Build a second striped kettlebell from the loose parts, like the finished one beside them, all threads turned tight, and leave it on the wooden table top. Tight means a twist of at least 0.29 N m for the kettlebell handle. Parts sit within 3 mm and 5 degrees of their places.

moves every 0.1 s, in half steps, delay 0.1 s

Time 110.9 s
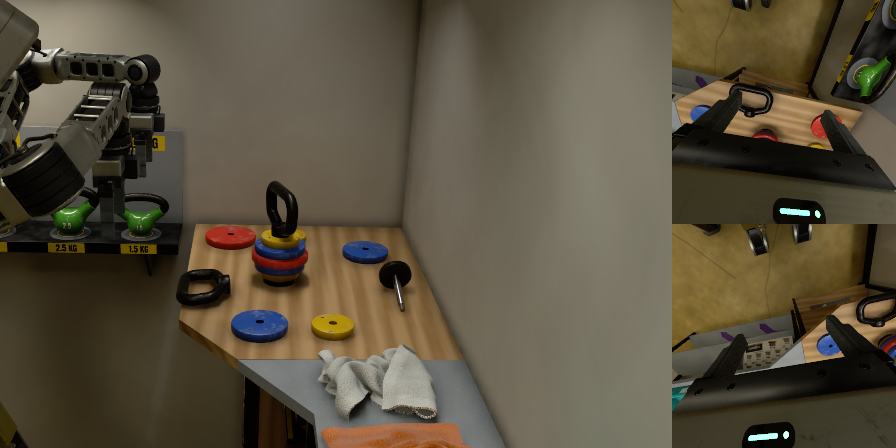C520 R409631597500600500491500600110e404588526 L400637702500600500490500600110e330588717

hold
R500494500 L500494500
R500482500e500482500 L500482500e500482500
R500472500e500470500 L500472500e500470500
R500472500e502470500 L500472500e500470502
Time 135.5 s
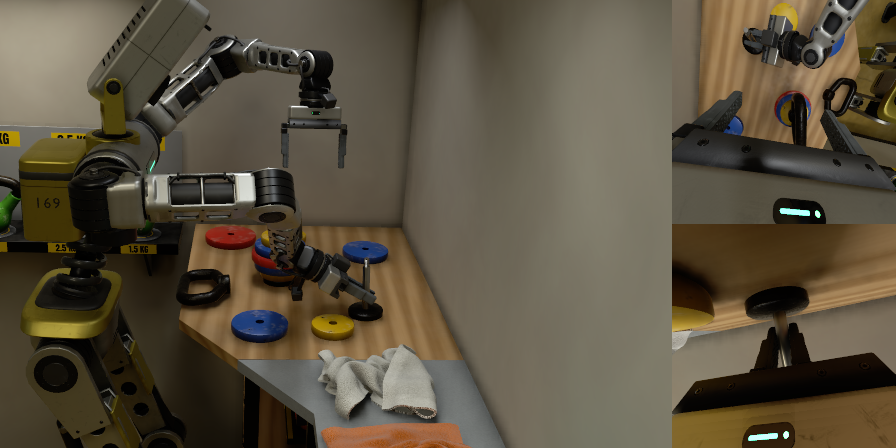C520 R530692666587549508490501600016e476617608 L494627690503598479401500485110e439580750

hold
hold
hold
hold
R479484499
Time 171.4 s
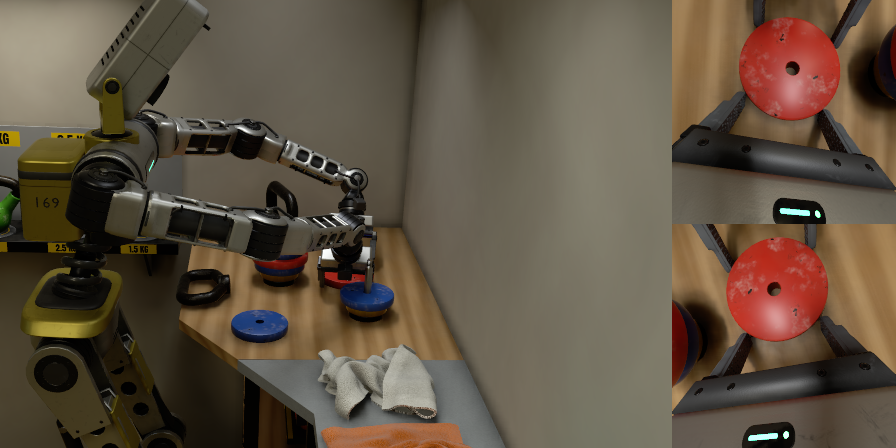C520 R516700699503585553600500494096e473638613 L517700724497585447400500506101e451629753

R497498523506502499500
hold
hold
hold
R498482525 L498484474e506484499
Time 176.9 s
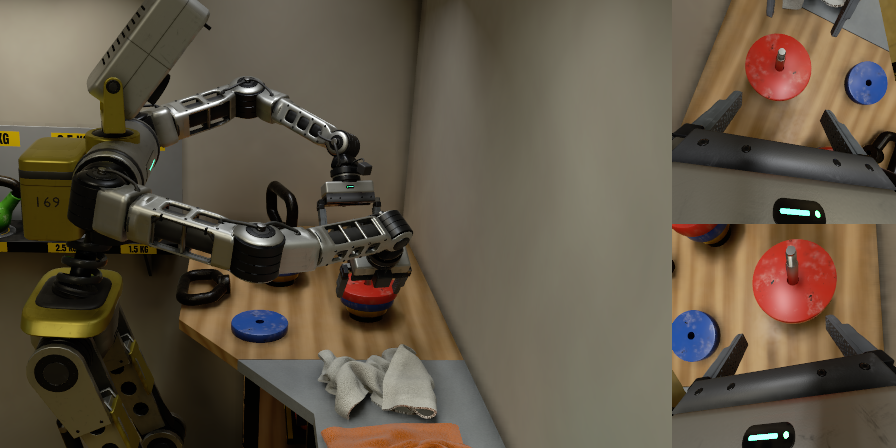C520 R523678644486582555597499525110e474631574 L516664683514586451403500474110e452603751

R433500479505500503500 L426460454509500502500
R432502481505498503500 L418478449507500503500e484450491
R430502481507498503500 L415490446507500503500
R432502483507500503500 L414498446507500503500
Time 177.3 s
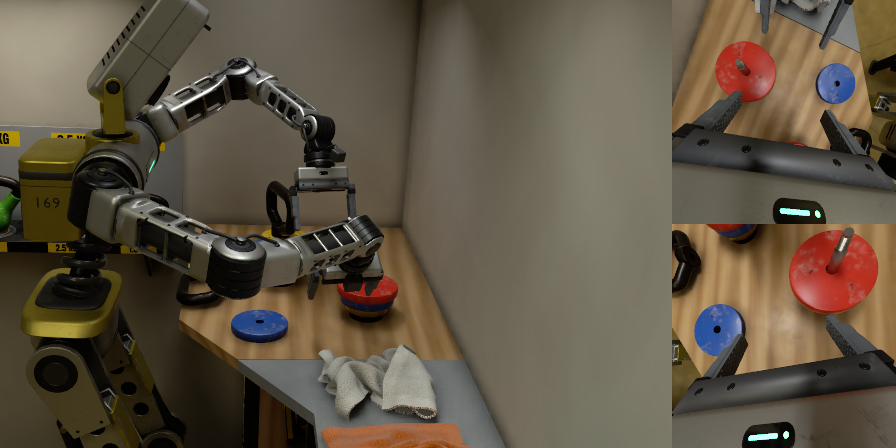C520 R509678640485580558597500526110e467631558 L500656673512589456403501474110e447592750

R432504483505500503500 L414504446507500503500
R432506483505500503500 L416516448507500503500
R432506481506500501500 L419530451507500503500
R432508481506498501500 L430548457507500503500e516470445
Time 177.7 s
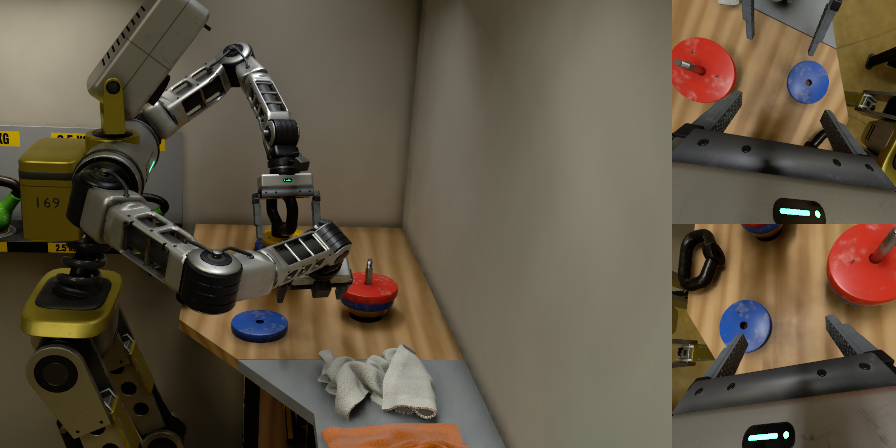C520 R494679636484577562597500525110e459633546 L481659661511591461403501474110e446583745

R434510482507498503500 L442568464507500503500e525478432
R441516485505500503500 L460584477507500503500e533494429
R448524488505500503500 L474594487505500503500e541520439
R458532489505500503500 L486592493505500503500e547550462
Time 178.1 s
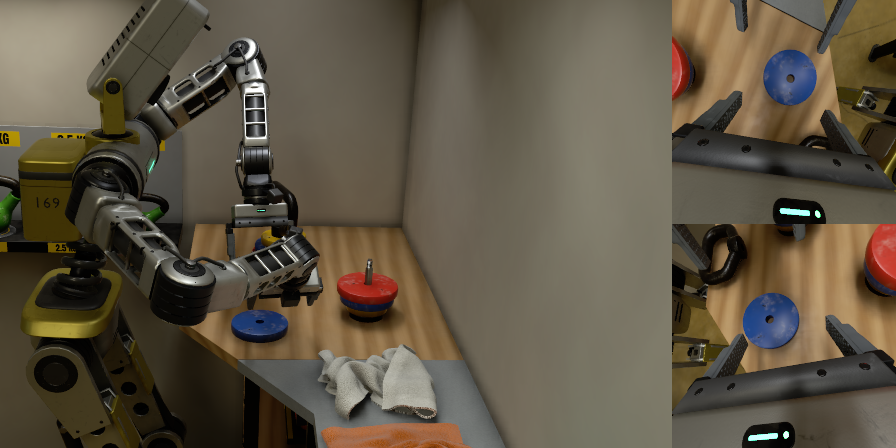C520 R480682632483574565597499525110e450633537 L470675654510593466403501474110e452578730

R470534493504500501500 L493580497505500503500e542566486
R483522496 L498548500e524546496
L500514500e508516498
L500500500e500502500
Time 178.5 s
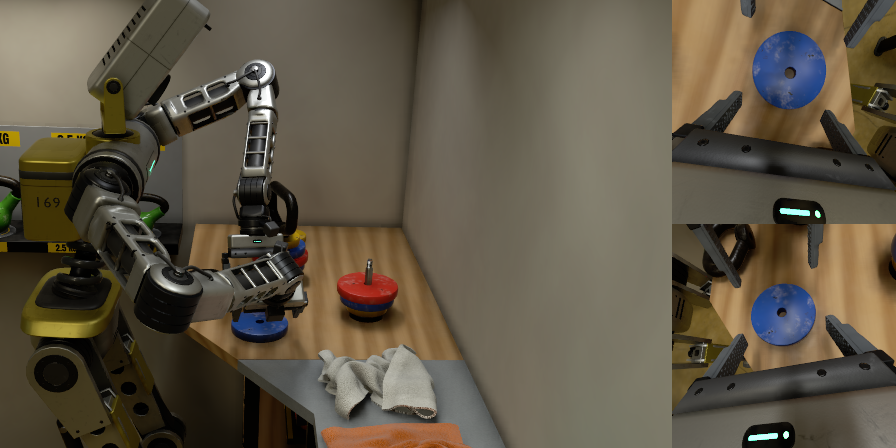C520 R474688630483572567597499525110e445635534 L468689653508594468403500474110e460589725

hold
R500502502 L500502500
R499516502 L500516498e509522502
R497534503 L497534497e517548504
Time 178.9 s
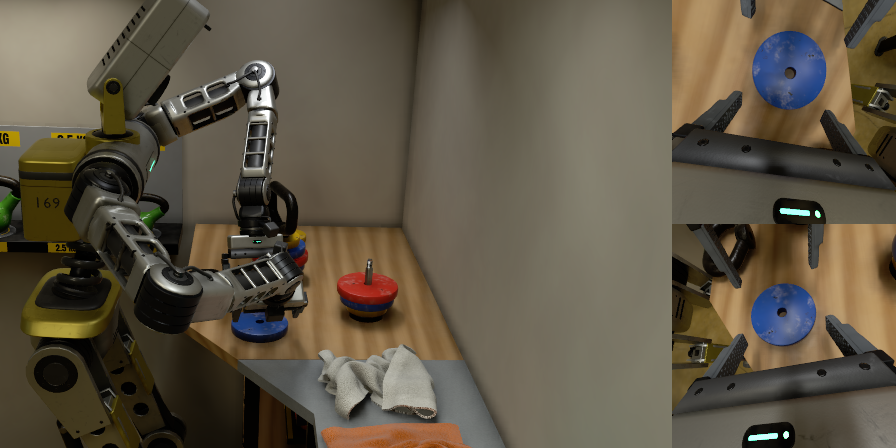C520 R474688631483572567597499525110e445635534 L468689653508594468403500474110e460590725

R497542503 L499542496e518560508
R499542504 L503540495e514558509
R499536502 L501534496e511544502
R499526502500500500496 L501526496500500498495e507526496
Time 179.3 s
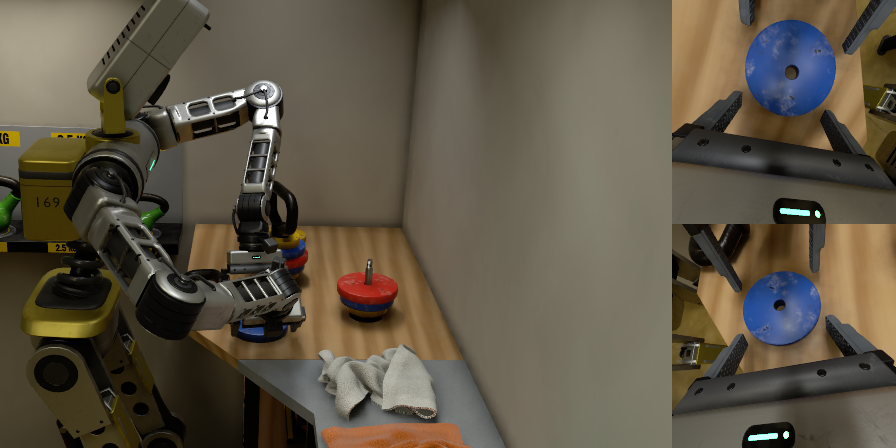C520 R473697631483572567597500525110e445638536 L468698652508594468403500474110e464601727

R497514507 L503514493e504512493
R497504513500500500487 L504504489500500500483e504506489
R498498517 L505498485
R494498520 L503498485
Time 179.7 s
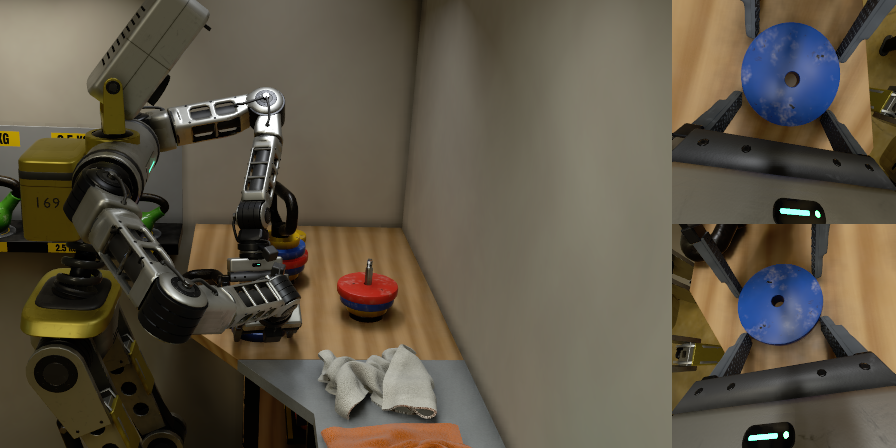C520 R473700633482572567597500525096e446640537 L469701650508594468403500474110e465605725

hold
L504500489
R495498515
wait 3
R494480520 L503482485
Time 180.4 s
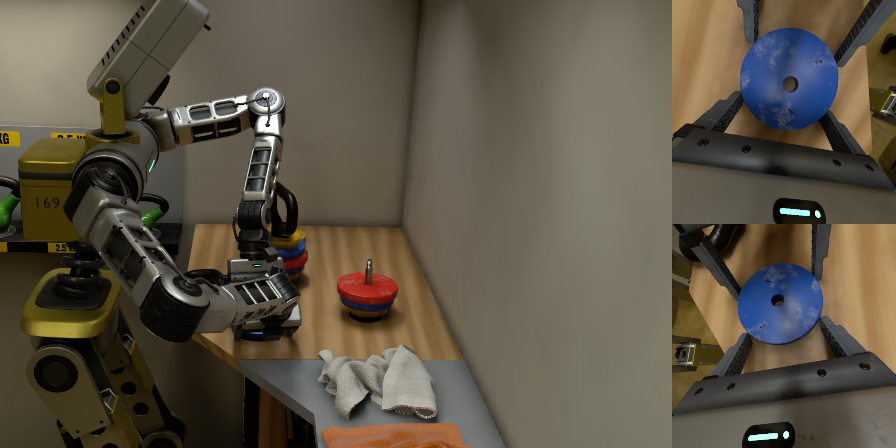C520 R473700633483573566597500525096e447640537 L469701650508595470403500474109e465605724

R493460522 L504460483
R495434522 L508432480493502497500
R494418520506504501500 L508410480491504498500
R499410521 L512398483491506496500
